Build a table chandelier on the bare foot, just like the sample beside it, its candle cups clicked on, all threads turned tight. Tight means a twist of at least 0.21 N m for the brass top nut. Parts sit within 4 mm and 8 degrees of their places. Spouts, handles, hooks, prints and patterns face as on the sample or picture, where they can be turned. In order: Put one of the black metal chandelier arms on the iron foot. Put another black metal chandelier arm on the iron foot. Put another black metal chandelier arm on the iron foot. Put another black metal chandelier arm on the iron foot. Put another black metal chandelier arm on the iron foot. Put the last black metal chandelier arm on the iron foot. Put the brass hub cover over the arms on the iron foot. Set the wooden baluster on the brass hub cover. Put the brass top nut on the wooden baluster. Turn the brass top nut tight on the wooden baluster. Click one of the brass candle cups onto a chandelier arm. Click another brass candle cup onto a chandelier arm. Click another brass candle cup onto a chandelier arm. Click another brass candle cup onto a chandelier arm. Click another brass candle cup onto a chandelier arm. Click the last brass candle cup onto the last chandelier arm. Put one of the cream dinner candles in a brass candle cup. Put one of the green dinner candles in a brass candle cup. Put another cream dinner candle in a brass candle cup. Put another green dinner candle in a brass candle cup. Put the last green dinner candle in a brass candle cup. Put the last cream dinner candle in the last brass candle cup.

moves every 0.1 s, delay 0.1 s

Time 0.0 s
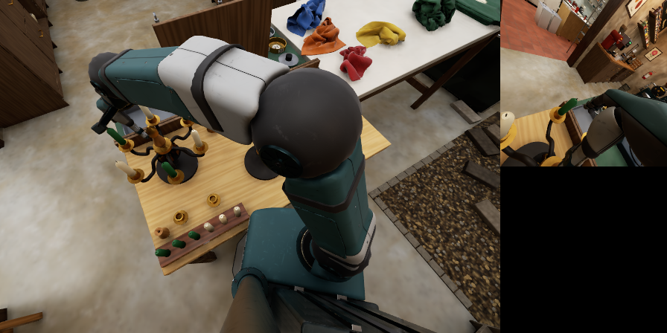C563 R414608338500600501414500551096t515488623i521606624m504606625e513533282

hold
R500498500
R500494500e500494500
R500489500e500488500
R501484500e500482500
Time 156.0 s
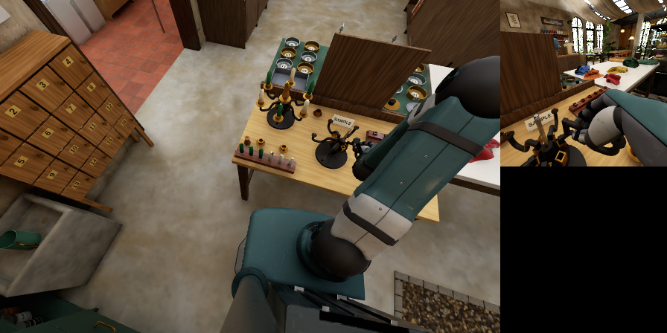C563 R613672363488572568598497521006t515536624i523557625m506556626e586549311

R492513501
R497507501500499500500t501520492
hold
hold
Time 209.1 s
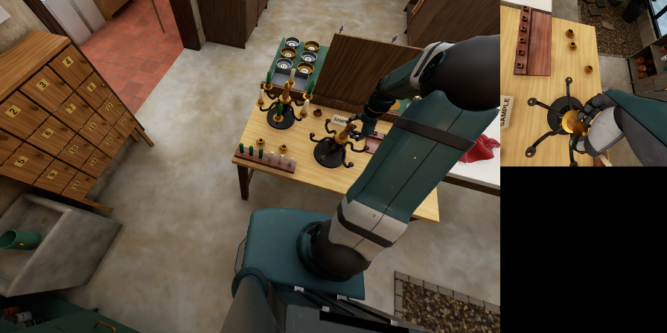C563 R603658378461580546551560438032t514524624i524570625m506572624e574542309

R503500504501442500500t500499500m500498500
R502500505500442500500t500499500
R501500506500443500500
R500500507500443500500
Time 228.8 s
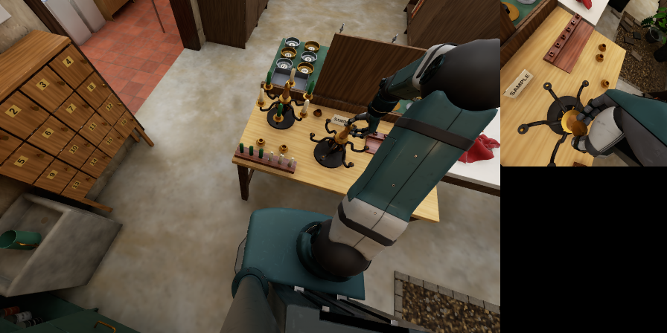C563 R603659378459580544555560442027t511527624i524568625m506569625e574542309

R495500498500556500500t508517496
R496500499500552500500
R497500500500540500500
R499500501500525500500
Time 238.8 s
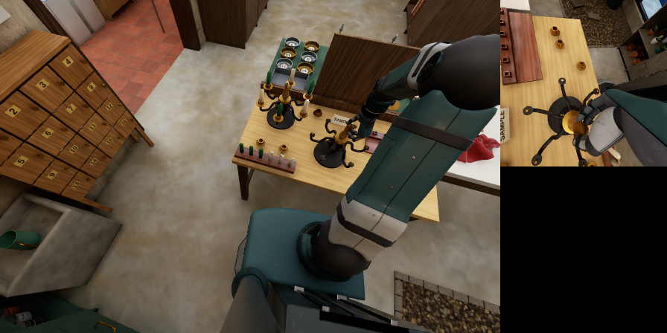C563 R603658378483580558523560423024t510528623i523564624m506570624e573541310

hold
R500503500500504500500
R499503500500509500500
R498503501500516500500t515532486
R498503501500521500500
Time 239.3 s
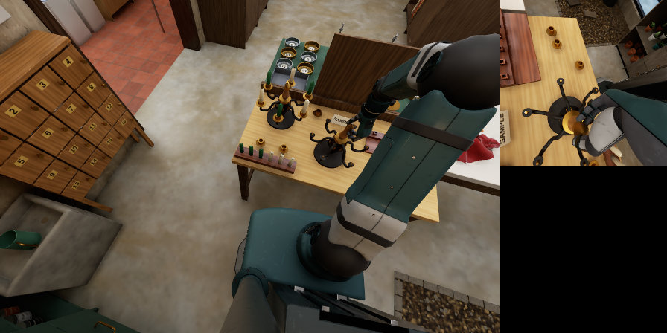C563 R603659378488580559516560422024t510528623i523564624m506570624e572541310

R498503501500518500500
R499503501500512500500
R500503501500507500500
hold
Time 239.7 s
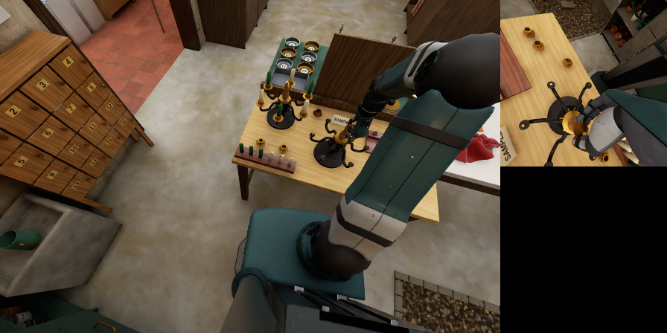C563 R603658378501580560498560420024t510529623i523564624m506570625e572541310

hold
hold
R499503501501505500500
R498503502501510500500t500526489i499489497m500483495
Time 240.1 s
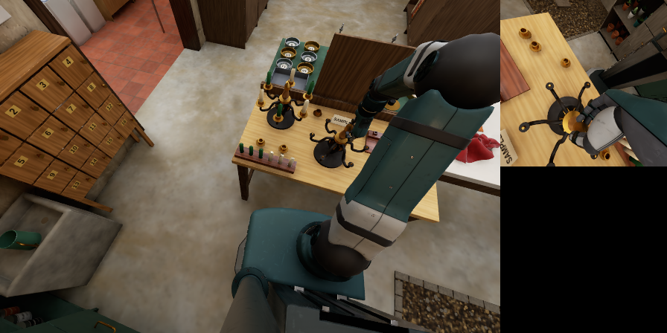C563 R603659378503580560496560420012t526538620i522562623m505569625e571541310

R497501503501512499500t491509498m501487496
R498500504501512499500t491498503i500494499m500490497
Rt491495504i500496499m500493498
R499500504500502500500t492492505i500497500m500496500
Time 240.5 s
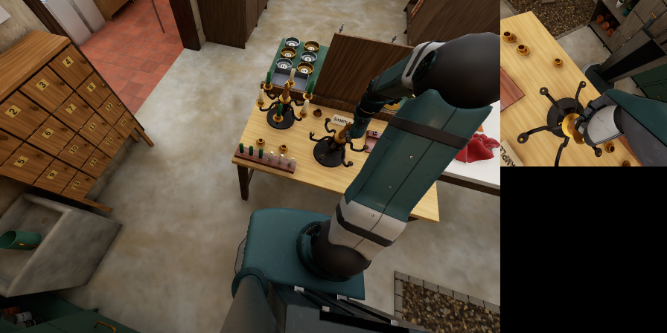C563 R603659377513580558482560422000t525552616i522559624m506563623e571541310

R499500504t492488506i501499501m500498501
Rt491487506i501500501m500499501
Rt492489505i500498500m500498500
hold
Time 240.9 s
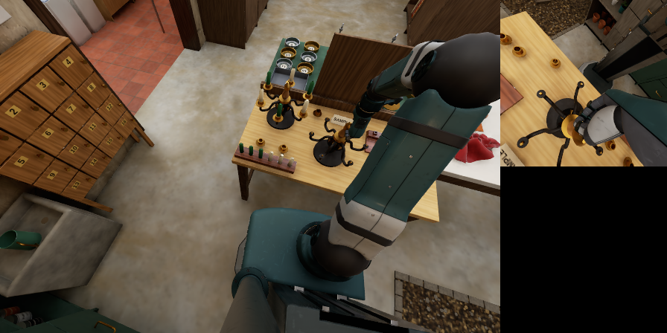C563 R603659378514580558481560422000t524549619i524560625m506562625e571541310

R499500504501498500500t492491504
R499500503501492500500t492488504i500501500m500501500
R500500503500483500500t492480505i501507500m500506501
R502500504500469500500t492475505i501511500m500510501
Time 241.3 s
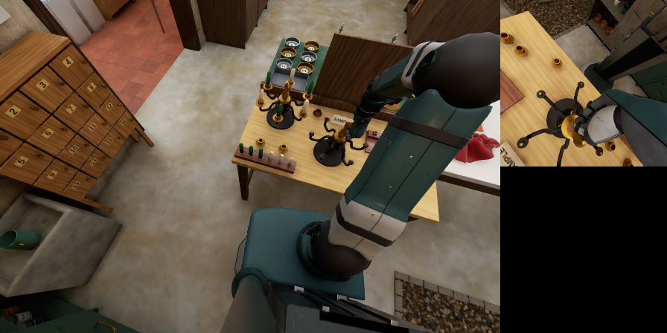C563 R603659377509580559487560421000t523548620i523560625m506562625e571541310

R504500504501456500500t491475504
R504500504501448500500t490476503i500506500
R503500504500444500500t489478502
R501500504500443500500t488480501
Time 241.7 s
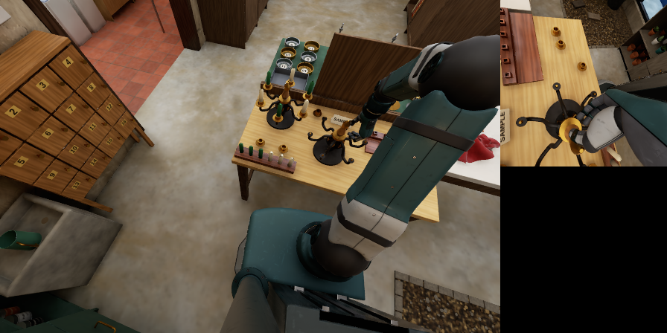C563 R604659378471580553538560430027t521529623i524571625m506571626e574543310

R500500505500443500500t487482501
R500500505501443500500t487485500
R499500504501443500500t487488500
R497501504500443500500t488489500
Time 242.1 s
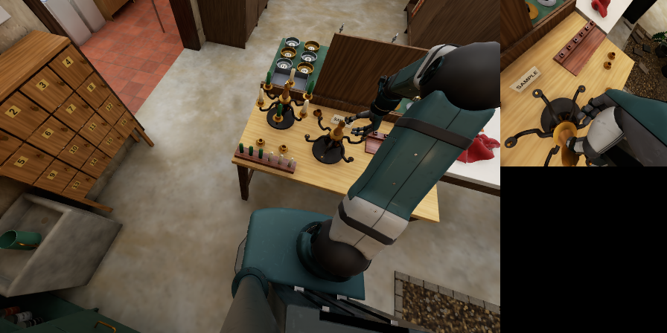C564 R605659379441580514578560482037t517519624i524572625m506571626e578547313

R495501504500443500500t490491500
R494502504500443500500t493491500
R495500504501443500500t504504500
R497500504500444500500t508510500
